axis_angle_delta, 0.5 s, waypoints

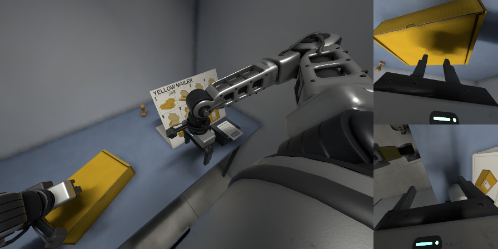R 288 -243 146, -2 0 -100, 100 -6 -2, 104. L 422 158 123, 50 -3 -87, 5 100 0, 40. Base. Head -39 45. Camera 104 -51 543, 56 -44 -70, -62 -78 0

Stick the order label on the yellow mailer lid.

right rotation: -0.75 0.65 0.09 0.1
left position: 0.0 0.0 0.0; rotation: -0.64 -0.76 -0.11 0.1
base: 0.0 0.0 -17.1
